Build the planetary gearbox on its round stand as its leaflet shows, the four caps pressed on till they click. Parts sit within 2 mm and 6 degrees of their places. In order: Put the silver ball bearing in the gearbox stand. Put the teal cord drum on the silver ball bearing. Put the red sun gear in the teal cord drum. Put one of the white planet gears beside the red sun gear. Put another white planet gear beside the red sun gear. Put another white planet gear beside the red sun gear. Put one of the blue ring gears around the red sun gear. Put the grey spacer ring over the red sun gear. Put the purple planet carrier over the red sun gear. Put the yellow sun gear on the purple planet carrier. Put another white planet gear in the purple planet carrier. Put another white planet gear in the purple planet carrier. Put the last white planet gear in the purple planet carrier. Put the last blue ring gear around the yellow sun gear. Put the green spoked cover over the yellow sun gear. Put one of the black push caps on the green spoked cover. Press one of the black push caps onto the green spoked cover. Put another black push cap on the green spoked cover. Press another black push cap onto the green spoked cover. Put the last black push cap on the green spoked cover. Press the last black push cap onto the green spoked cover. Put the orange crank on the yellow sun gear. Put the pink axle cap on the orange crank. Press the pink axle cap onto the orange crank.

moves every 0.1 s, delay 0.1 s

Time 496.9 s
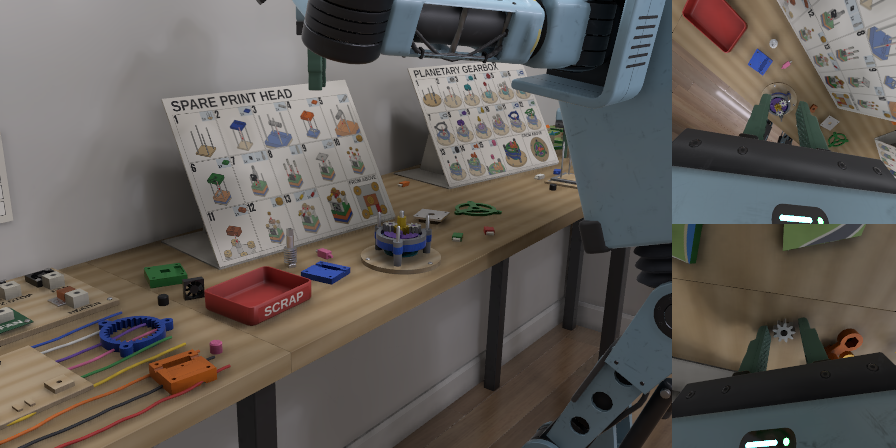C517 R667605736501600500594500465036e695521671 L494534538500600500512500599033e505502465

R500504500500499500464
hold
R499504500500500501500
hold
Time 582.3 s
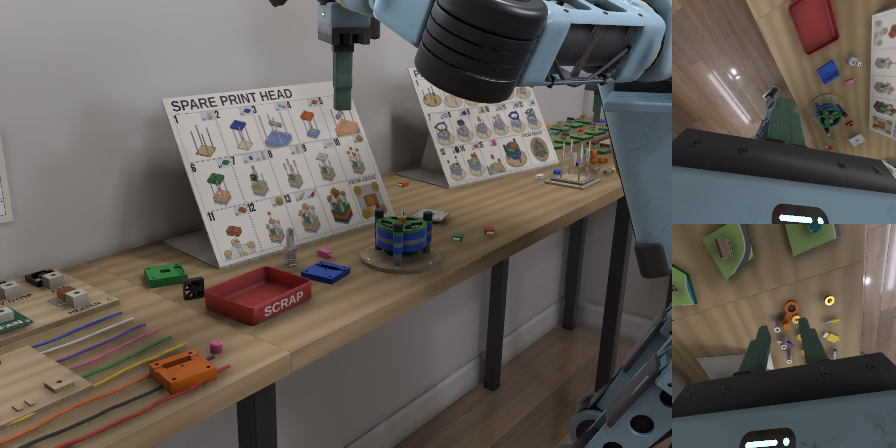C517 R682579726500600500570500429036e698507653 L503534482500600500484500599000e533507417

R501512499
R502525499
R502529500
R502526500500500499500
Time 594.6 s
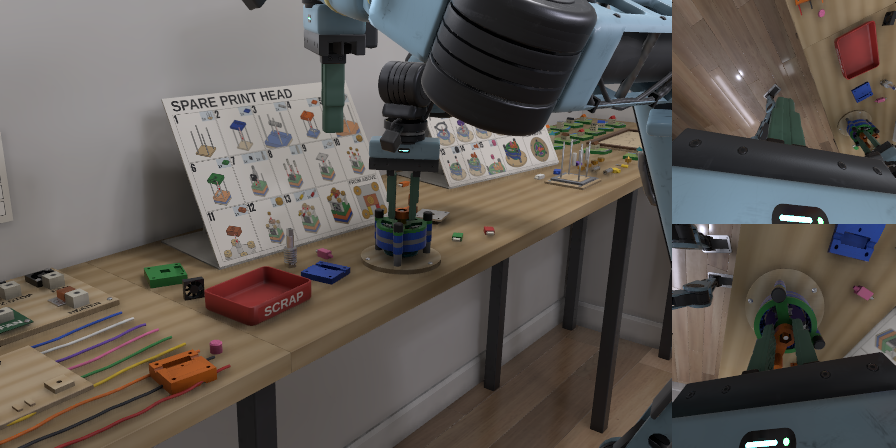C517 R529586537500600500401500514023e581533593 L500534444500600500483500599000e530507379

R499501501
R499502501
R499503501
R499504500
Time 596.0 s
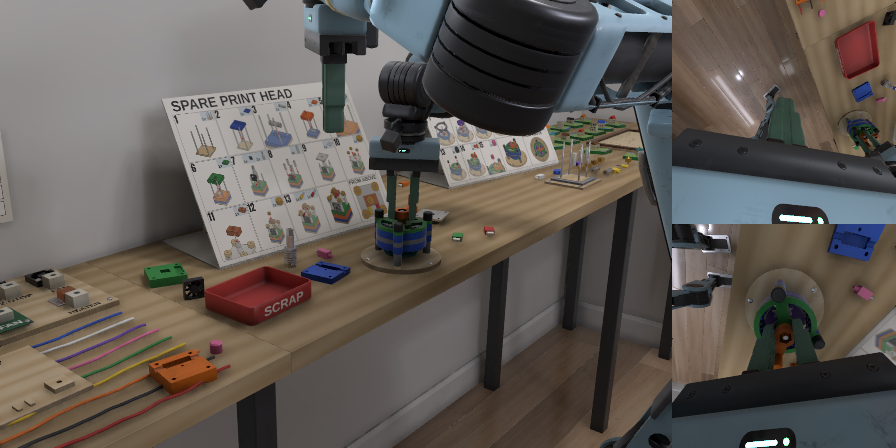C517 R529586537500600500401500514023e581533593 L501534444500600500483500599000e530506378

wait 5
R500504501
R501504501
R501503500
R501503499
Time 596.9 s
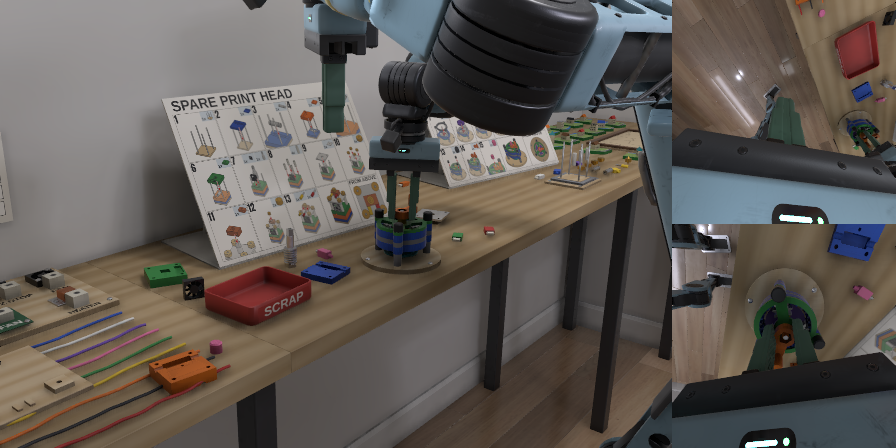C517 R529586537499600500401499514023e581533593 L500534444500600500483500599000e530506378

R500504499
hold
R500503499
R499503500
hold
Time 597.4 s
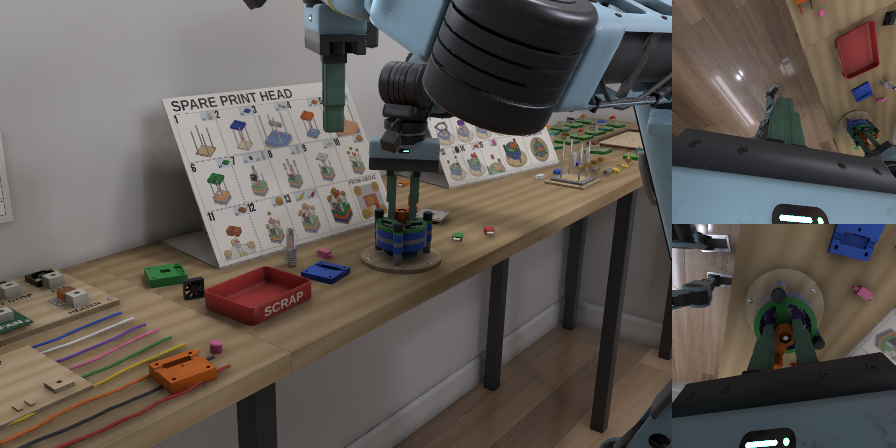C517 R529586537499600500401499514023e581533593 L500534444500600500483500599000e530506379

R499504501
hold
R500503502
R501503502
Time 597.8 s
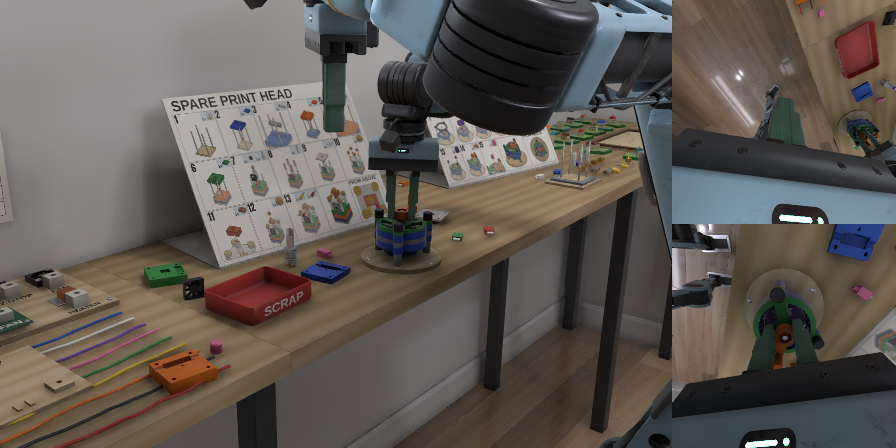C517 R529586537500600500401500514023e581533593 L501534444500600500483500599000e530506378

R501504502
R502504501
hold
R501501501
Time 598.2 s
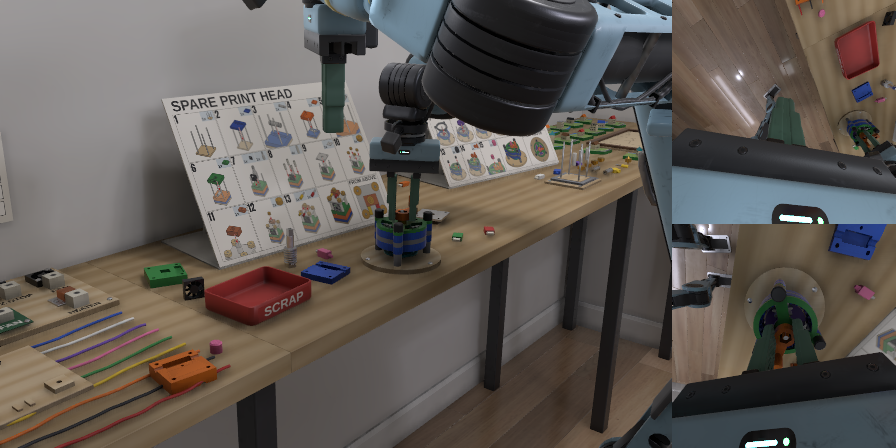C517 R529587537499600500401499514023e581533594 L500534444500600500483500599000e530507378

R500501501
R500503500499500500500
R500504500
R500504500
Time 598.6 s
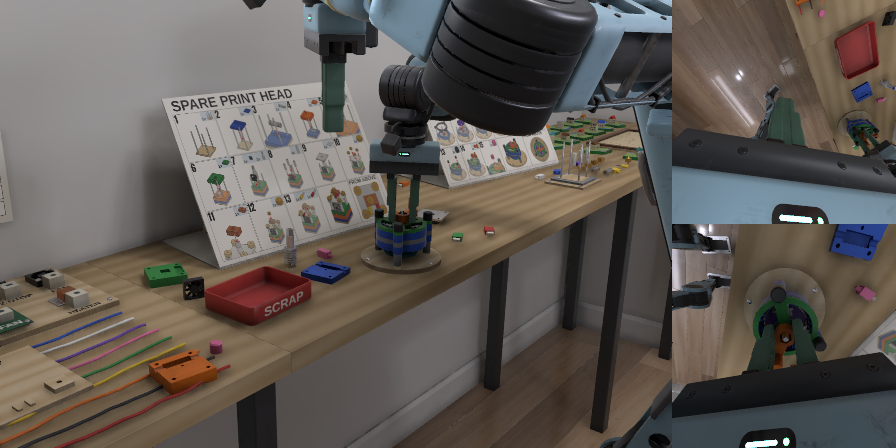C517 R529588537499600499401499514023e582534594 L500534444500600500483500599000e530506378

R500505500499500500500
R500505499499500501500
R500505499
R500506499
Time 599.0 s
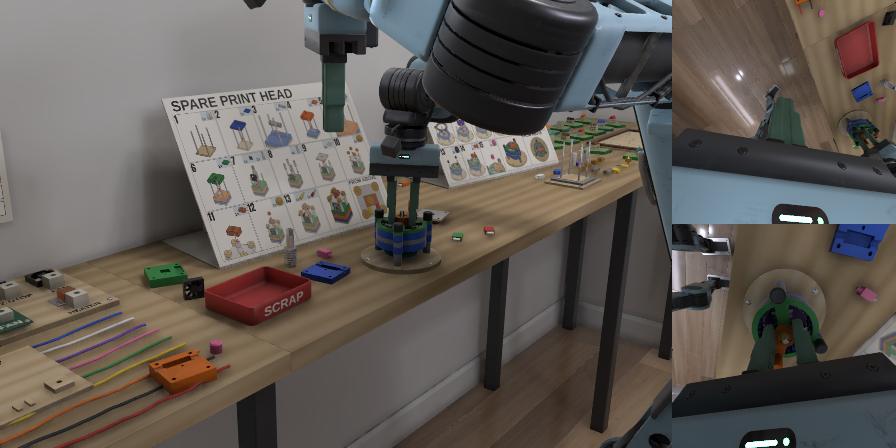C517 R529589537499600499401499514023e582535594 L501534444500600500483500599000e530506378

R500507499
R500506499499499500500
R500505500499499499500
hold
R501504500500500499500
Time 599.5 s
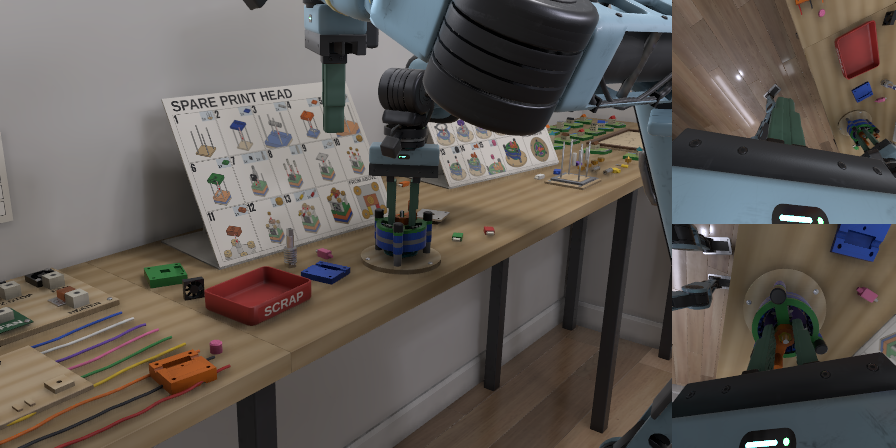C517 R529589537500600498401500513022e582535594 L501534444500600500483500599000e530507378

R500500500500500500500
hold
L500500500
hold
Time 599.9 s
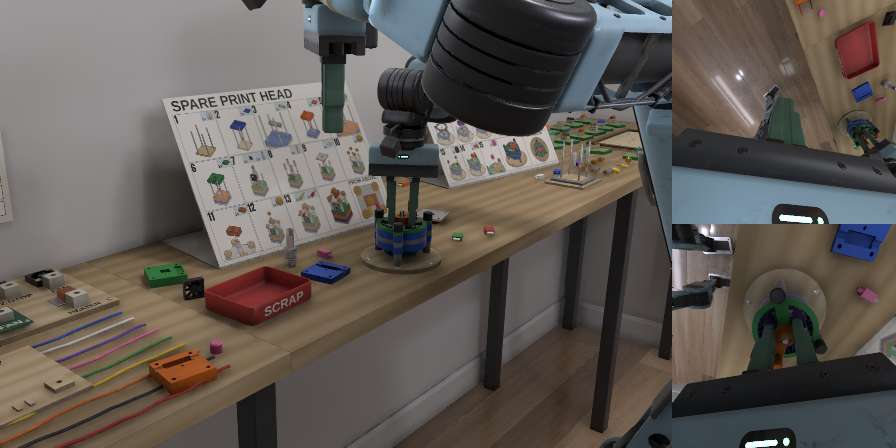C517 R529589537500600498401500513023e582535594 L500534444500600500483500599000e530507379

hold
R499500500500502500500
R499500500500504500500
R500500500500503500500
hold
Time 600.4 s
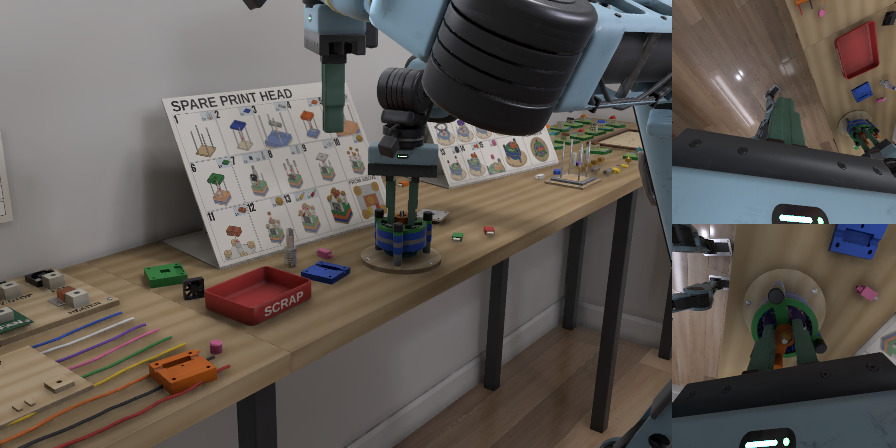C517 R529589537500600498401500516023e582535594 L500534444500600500483500599000e530506378

hold
hold
R500501500500500500510
R500501500500500500508
